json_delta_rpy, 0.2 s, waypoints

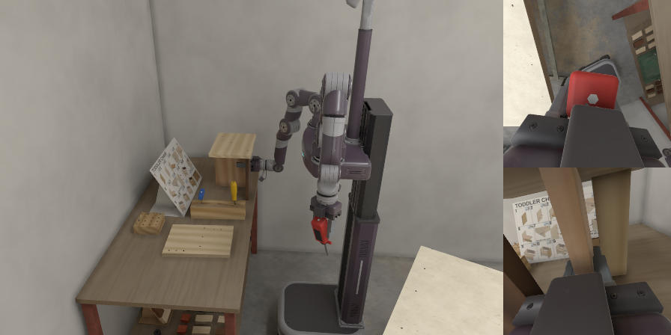R 482 -391 909, 100 -1 0, -1 -100 0, 22. L 90 476 1094, 0 1 -100, 77 -64 0, 46. Base. Camera 244 1613 1908, 7 -89 -45, -100 -8 0

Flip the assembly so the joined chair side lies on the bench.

{"right": {"position": {"x": -0.5, "y": 0.1, "z": 1.3}, "rotation": {"roll": -0.3, "pitch": 0.1, "yaw": 0.2}, "grip": 0.00}, "left": {"position": {"x": 0.4, "y": 0.7, "z": -10.5}, "rotation": {"roll": 0.1, "pitch": -0.1, "yaw": 0.0}, "grip": 0.38}, "base": {"forward": 0.1, "left": 0.2, "turn_left": 0.0}}
